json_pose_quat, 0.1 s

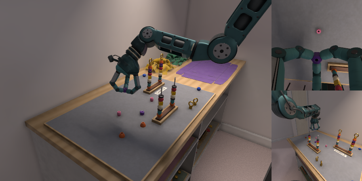R 514 171 143, 10 7 -99, -46 -88 -11, 15, tips 0 -16 136, 14 8 136, -14 8 136. Base. Camera 52 737 510, 52 -73 -44, -81 -59 2
{"arm": {"position": [0.514, 0.171, 0.143], "rotation": [0.045, -0.968, 0.242, -0.042], "gripper": 0.015, "thumb": [0.000, -0.016, 0.136], "index": [0.014, 0.008, 0.136], "middle": [-0.014, 0.008, 0.136]}, "base": [0.000, 0.000, 0.000]}

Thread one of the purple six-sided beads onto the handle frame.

{"arm": {"position": [0.511, 0.169, 0.148], "rotation": [0.046, -0.969, 0.238, -0.042], "gripper": 0.000, "thumb": [0.000, -0.014, 0.134], "index": [0.011, 0.007, 0.134], "middle": [-0.010, 0.006, 0.134]}}
